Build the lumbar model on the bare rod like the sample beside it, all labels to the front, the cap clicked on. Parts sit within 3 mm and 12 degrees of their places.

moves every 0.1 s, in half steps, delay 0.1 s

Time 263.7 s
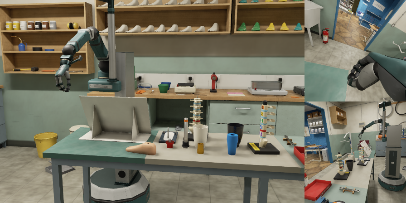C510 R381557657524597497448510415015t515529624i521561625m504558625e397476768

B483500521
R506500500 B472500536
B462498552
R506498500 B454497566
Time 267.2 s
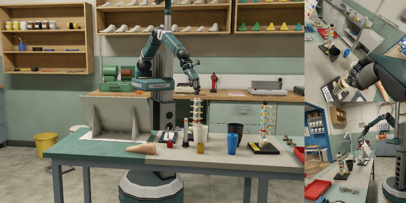C510 R571565678520597511516508402015t514529624i521561625m504558625e516476771

R501522502
R499520502
R499512502
hold
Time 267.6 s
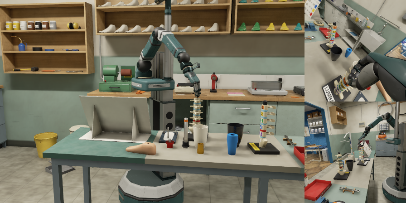C510 R571569678520597511517508402015t514529624i521561625m504558625e516477770

R500500500
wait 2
Rt500504499i500497499m500499499
Rt500501500i500500501m500499500
Rt500498500i500502500m500502500
Rt500496500i500504500m500504500
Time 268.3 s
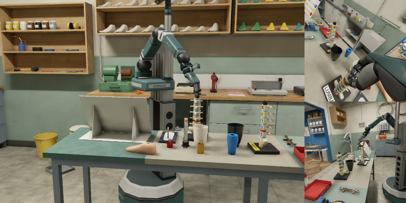C510 R571570678520597511517508402016t514528625i521561625m504558625e516477770

Rt500494500i500507500m500511500
Rt501495500i500507500m500511500
Rt501499500i500504500m500507500
hold
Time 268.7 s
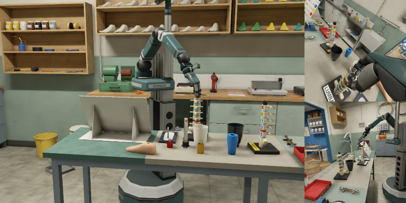C510 R571570678520597511517508402031t515523625i521569625m504569625e516477770

R500498500
R500496500
R499490502498498499500
R499482502494498498500
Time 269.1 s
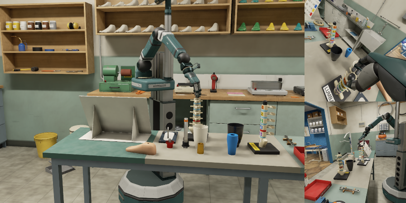C510 R571569678520597511517508402030t515524624i521569625m504569625e516477770

R499478504487494496500
R500482506478492496500
R500490506480492496500
R501496504
